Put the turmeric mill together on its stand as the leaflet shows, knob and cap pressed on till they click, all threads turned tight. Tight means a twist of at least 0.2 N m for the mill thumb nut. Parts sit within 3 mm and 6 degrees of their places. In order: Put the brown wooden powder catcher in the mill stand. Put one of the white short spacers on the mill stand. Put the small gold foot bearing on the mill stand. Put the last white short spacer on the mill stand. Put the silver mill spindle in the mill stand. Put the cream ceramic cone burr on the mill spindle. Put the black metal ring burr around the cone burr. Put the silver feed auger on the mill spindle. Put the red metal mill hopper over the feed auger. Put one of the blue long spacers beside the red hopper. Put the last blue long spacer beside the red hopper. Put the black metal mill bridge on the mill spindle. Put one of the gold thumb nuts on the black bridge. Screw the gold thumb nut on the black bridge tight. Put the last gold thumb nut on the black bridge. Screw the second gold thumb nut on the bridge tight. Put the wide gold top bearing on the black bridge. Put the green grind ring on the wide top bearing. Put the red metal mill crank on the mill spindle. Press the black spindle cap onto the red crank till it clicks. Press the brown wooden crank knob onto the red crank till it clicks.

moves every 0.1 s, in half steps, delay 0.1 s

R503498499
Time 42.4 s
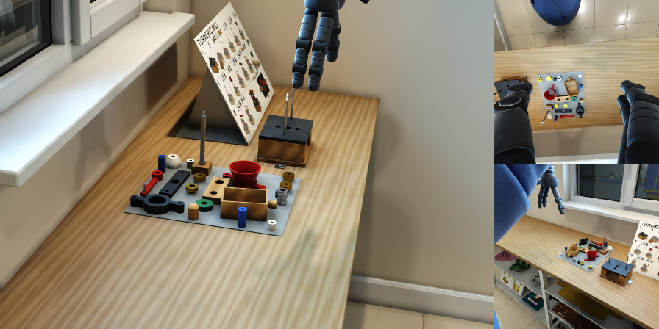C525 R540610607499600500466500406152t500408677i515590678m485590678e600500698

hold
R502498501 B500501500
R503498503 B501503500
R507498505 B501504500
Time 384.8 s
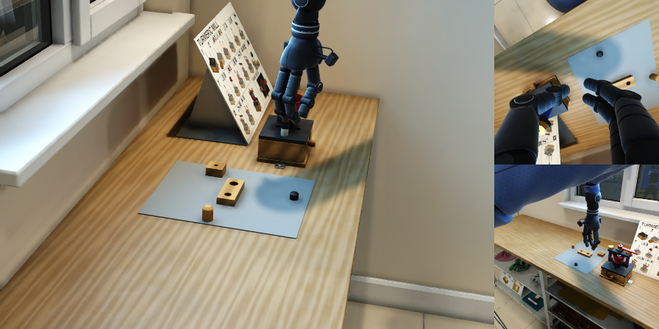C525 R536660665499600501440500420023t500476676i515522678m485522678e605528736

R503554436498462499500e452526467
R503556436498464499500
R503556437500464500500
R503558442500466500500
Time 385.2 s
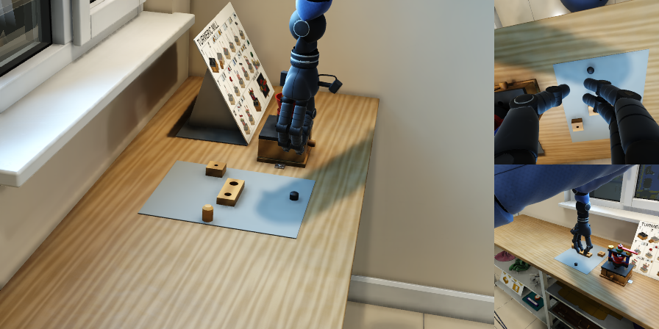C525 R537673651500600500465500406023t500476676i515522678m485522678e593534727

R502556450500470500500
R502548469500482500500e470530477
R502534488
R501514496
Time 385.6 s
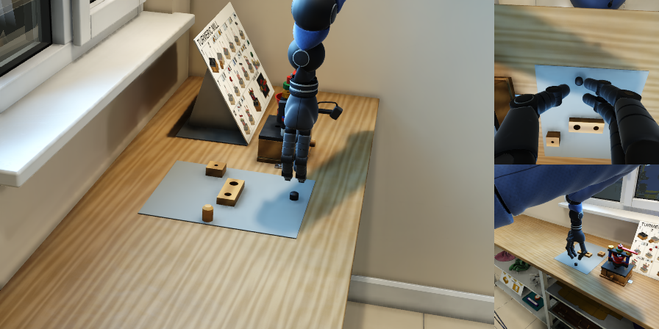C525 R537684645500600501479501402023t500476676i515522678m485522678e586540722

hold
R501496498
hold
hold
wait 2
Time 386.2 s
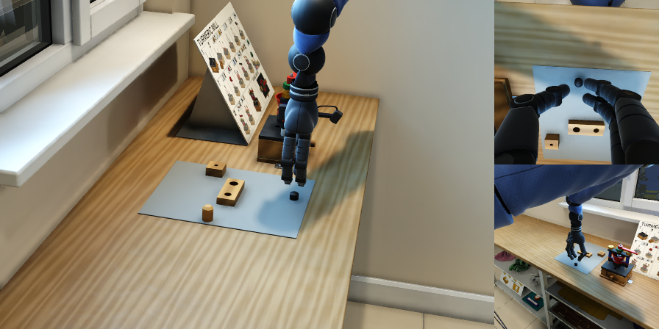C525 R537684645500600500478500402023t500476676i515522678m485522678e586541722

hold
R501506496
R501516496
R501524498
R501528498
R501526496
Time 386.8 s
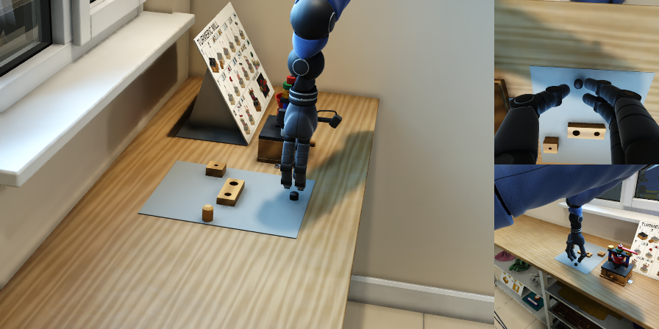C525 R537688645500600500478500402023t500476676i515522678m485522678e585545722

R501524496
R501522498
R501516498e497512501
R501508498e499506502
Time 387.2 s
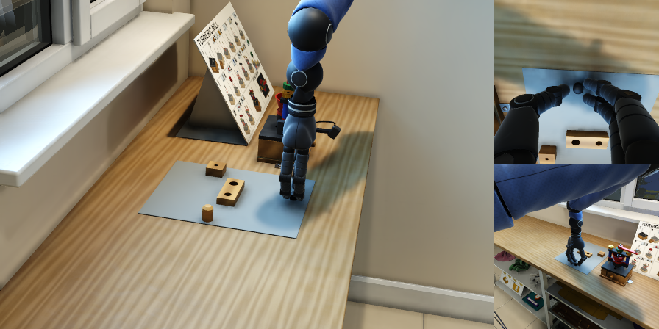C525 R537694644500600500478500402023t500476676i515522678m485522678e584548721

Re499506502
Rt500504500i500496500m500496500
Rt500505500i500495500
Rm500496500
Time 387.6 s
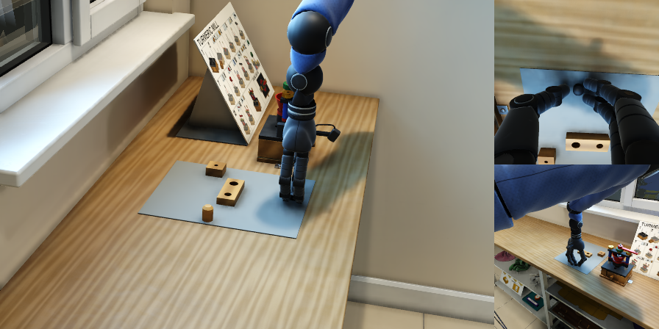C525 R536694644500600500478500402020t500478676i515520678m485521678e583548721

Rt500505500i500495500m500496500
Rt500505500i500495500m500496500
Ri500495500m500496500
Rt500499500i500499500m500495500
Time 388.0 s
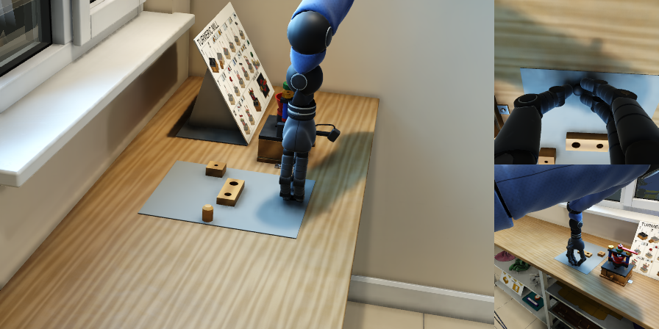C525 R536694644500600500478500402011t500483677i515515678m485516678e583548721

Rt500501500i500499500m500499500
Rt500506498i500496499m500497499
Rt500511496i500493497m500495497
Rt500513495i500491496m500493497
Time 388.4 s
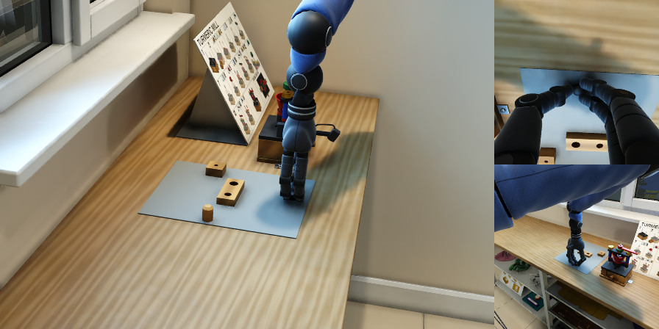C525 R536694644500600500478500402008t500484676i515514678m485515678e583548721

Ri500491496m500492497
Ri500491497
hold
hold
R503486499
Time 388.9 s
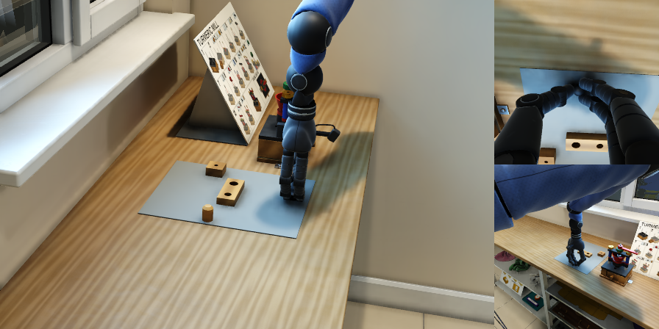C525 R536694644500600500478500402006t500485676i515513678m485514678e583548721

R503472499
R501446503e516468510
R499428508500498500500e523452512
R499426515498490499500e530446517
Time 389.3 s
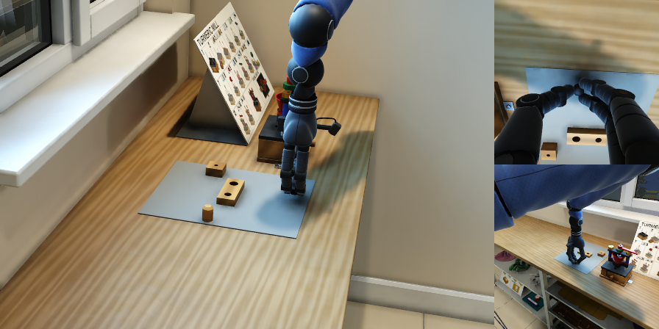C525 R537687645499600500478500402006t500485676i515513678m485515678e587541723

R498434523498480499500
R499440534500470500500
R499444540501466498500
R500446544501464498500
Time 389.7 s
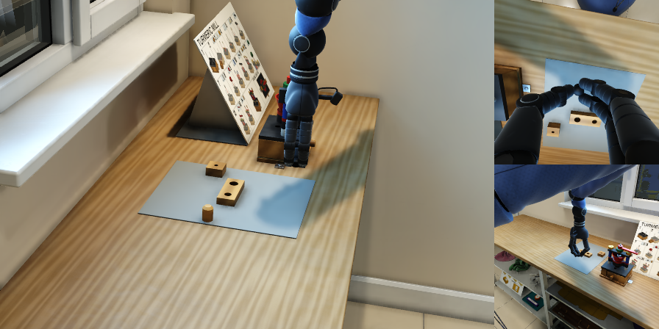C525 R536673651499600499495499400006t500485676i515513678m485515678e594531727

R497446546500464500500
R499448546500466500500e540460520
R501450547501466498500
R497450546500464500500
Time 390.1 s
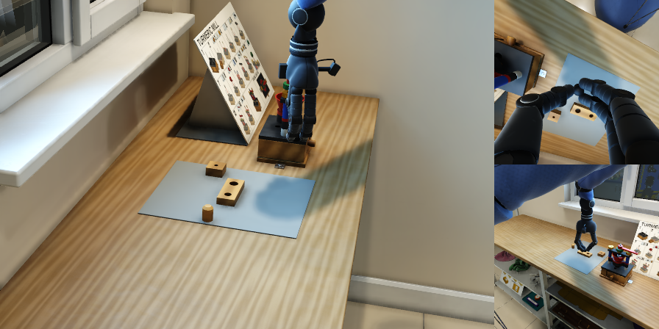C525 R536662662500600499522499402006t500485676i515513678m485515678e603522732

R497452546500464500500e537488528
R498456548500466500500e538506536
R498460548500466500500e534500529
R499464546503464499500e528488516
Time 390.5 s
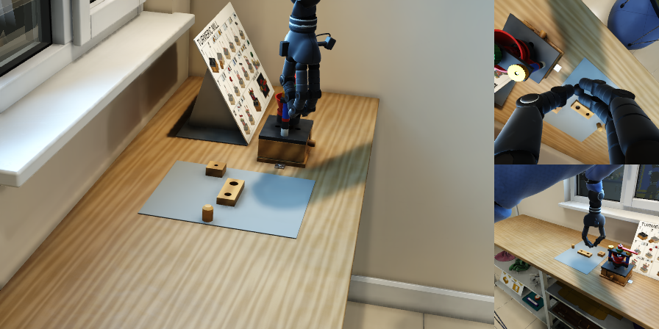C525 R535653673500600498547499412006t500485676i515513678m485515678e612520738

R500466544503464499500e526482511
R500470544500466500500
R497470546500466500500e525500519
R499476546503464499500e521516524
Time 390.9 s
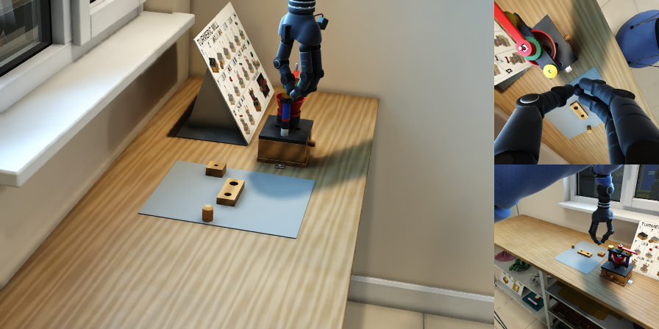C525 R535646683500600498568499427006t500485676i515513678m485515678e618517741

R499478546503464499500
R499480546500464500500
R500480544500466500500
R500482544502466501500
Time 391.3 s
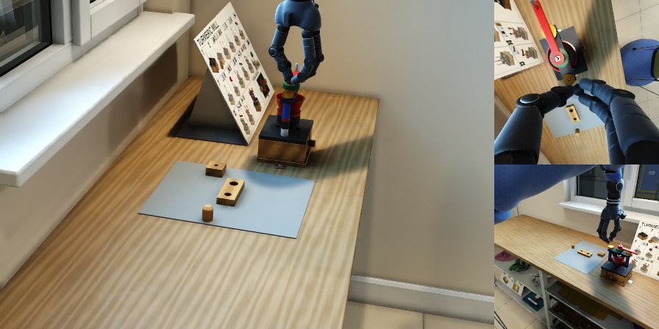C525 R534642694501600499585499448006t500485676i515513678m485515678e623517745

R497482546502464501500
R499482546500464500500
R500484542501468498500
R500496530502478501500
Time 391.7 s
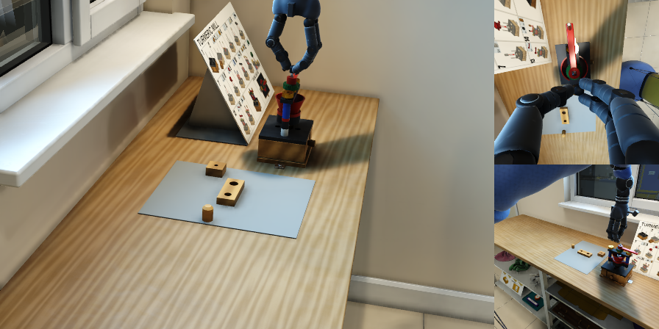C525 R534639704501600499596499472006t500485676i515513678m485515678e627515746

R499508515502488501500e499516508
Re497520509
hold
R501496496
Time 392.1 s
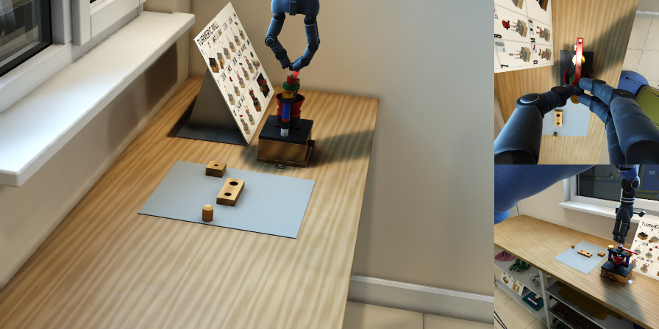C525 R533640708501600500598499480006t500485676i515513678m485515678e628517747

hold
hold
R501498498500498500500
hold
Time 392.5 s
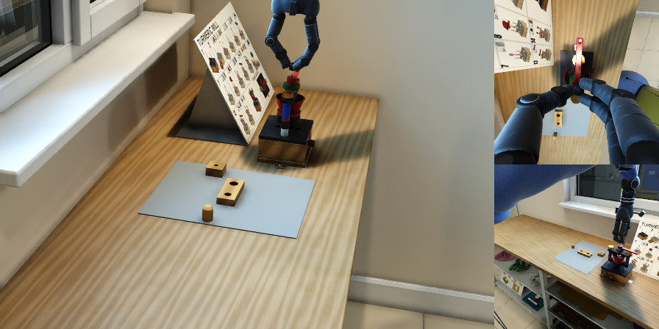C525 R534640708501600500598499480006t500485676i515513678m485515678e628517747

hold
R501496496
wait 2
R499502496t500510496i500491496m500491496
R499508497499500502500
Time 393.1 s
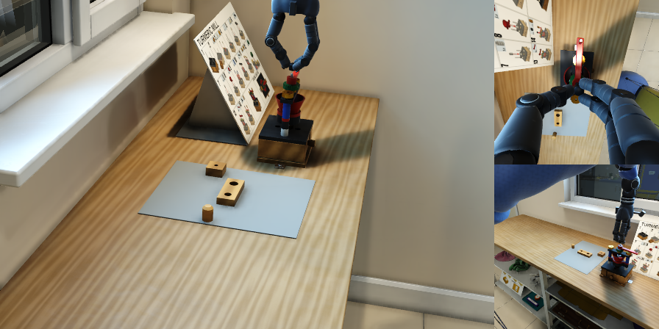C525 R533640707501600500598499481006t500485676i515513678m485514678e627517747

R499510497
R501510498
R501508498
R503506497
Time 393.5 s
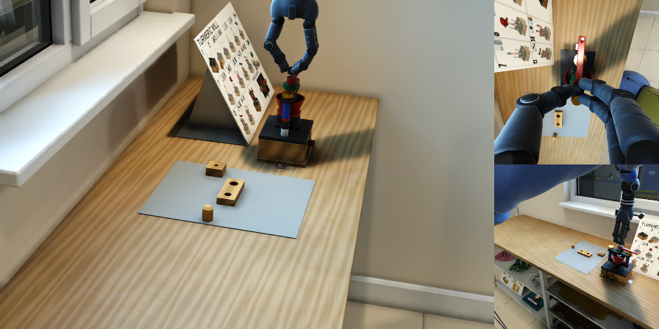C525 R533643707501600500598499481006t500485676i515513678m485514677e627519748

R503502497
hold
hold
R501500498t500516493i500487495m500487495
R501504498t500522490i500483493m500483493
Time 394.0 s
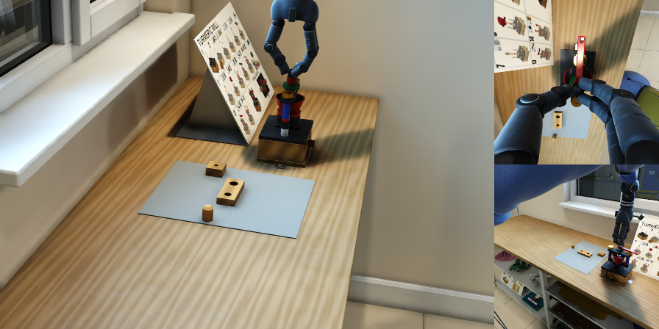C525 R533644707501600500598499481006t500485676i515513678m485514677e627519748

R501508496i500482492
R501508496
R501512496t500521490m500483493
R503514499
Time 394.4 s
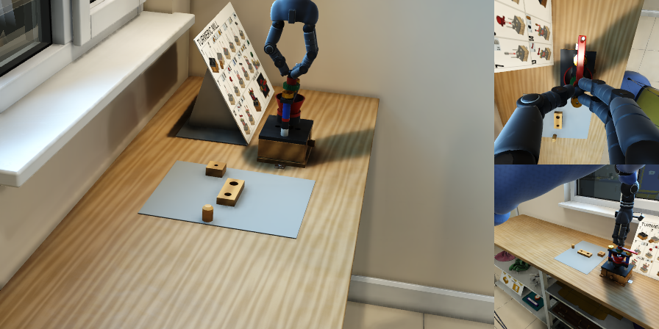C525 R533645707500600500598500481004t500486676i515512677m485514677e626520748

hold
hold
hold
R503506497
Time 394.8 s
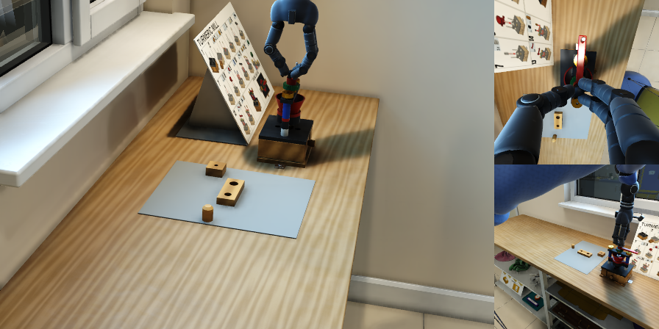C525 R533645707500600500598500481004t500486676i515512677m485514677e626520748

R503498497
R503492499
R501488496
R501488496
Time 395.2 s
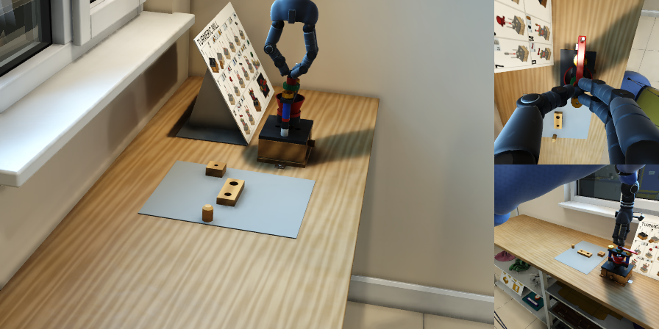C525 R533644708501600499598499481004t500486676i515512677m485514677e627520748

hold
hold
hold
hold
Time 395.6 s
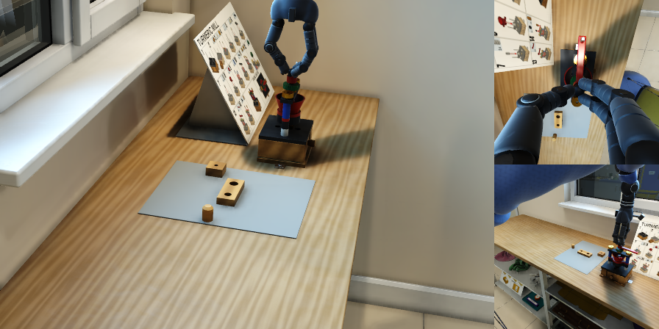C525 R533644707500600499598499481004t500486676i515512677m485514677e627519748

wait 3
R503500497
R501504496e494502498
hold
hold
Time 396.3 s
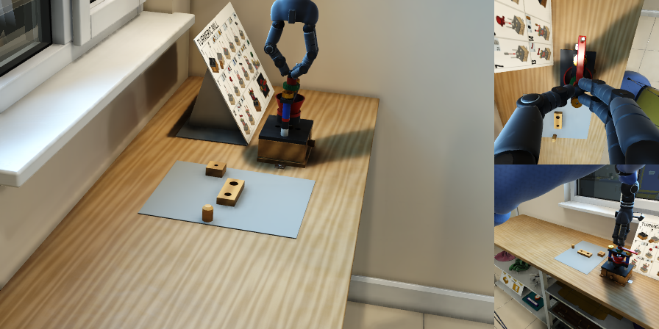C525 R533644707501600500598499481004t500486676i515512677m485514677e627519748

hold
Rt500511496i500491497m500491497
Rt500499500i500499500m500499500
Rt500498500i500501500m500501500
Rt500498500i500502500m500503500
Rt500497499i500504499m500504499
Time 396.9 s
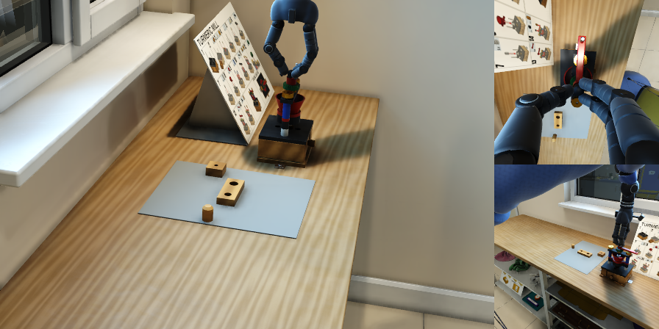C525 R533644707500600500598499481009t500483676i515514678m485515678e627519748

Rt500495500i500507500m500506500
Rt500494500i500508500m500507500
Ri500508501
Ri500503500m500501500
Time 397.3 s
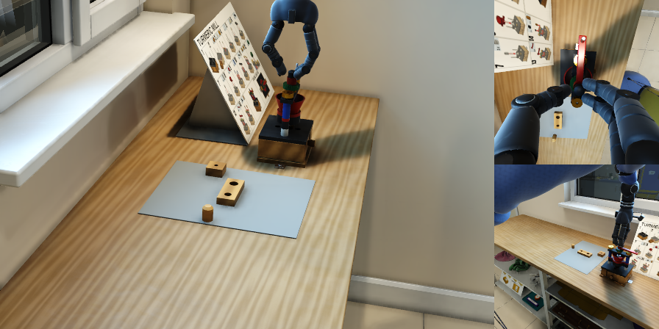C525 R533645707501600500598499481022t500478676i515522678m485522678e626519748

hold
Ri500499500
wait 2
R503484499
R500472494t500497500i500502500m500503500
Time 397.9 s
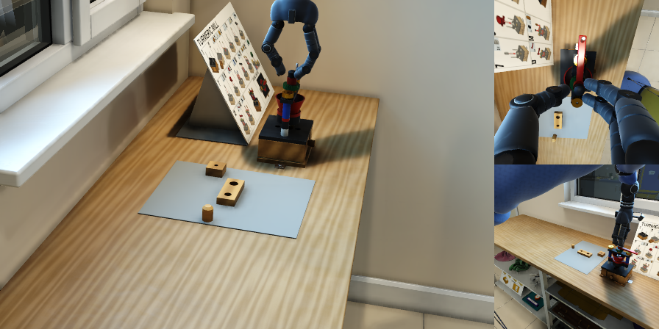C525 R533644707501600500598499481022t500477676i515522678m485522677e627519748

R489472471
R477484445
R465506424e442502461
R459524412
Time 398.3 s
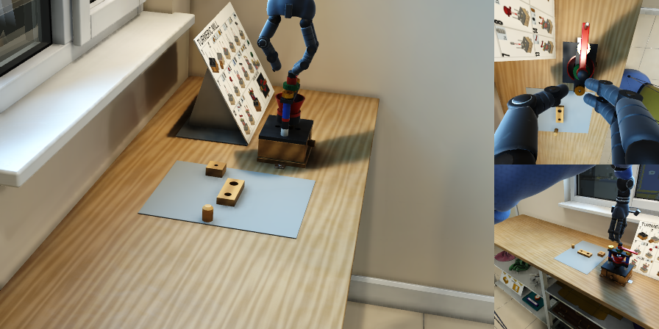C525 R528641697501600500598499481028t500474676i515524678m485524678e620517743

R456532407
R457534405
R459534405501502503500e427524449
R459534405e427522443
